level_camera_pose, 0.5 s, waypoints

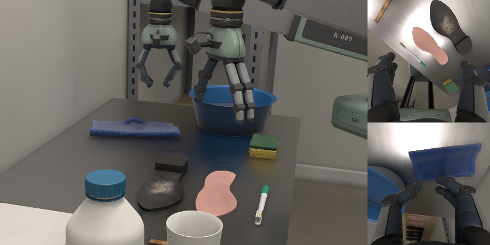R -52 324 1397, 0 100 0, -100 0 1, 26, tips 0 -22 145, 12 21 147, -12 21 146. L 81 272 996, 0 100 0, -52 0 85, 126, tips 0 75 145, 12 -74 147, -12 -74 147. Camera 462, 1 30 95, 100 -4 0
R487581599500600500400500501026t500500500i500500500m500500500 L520568499500600500448500585126t500500500i500500500m500500500

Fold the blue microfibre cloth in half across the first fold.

R496601596500600500400500496023t500501500i500498499m500498501
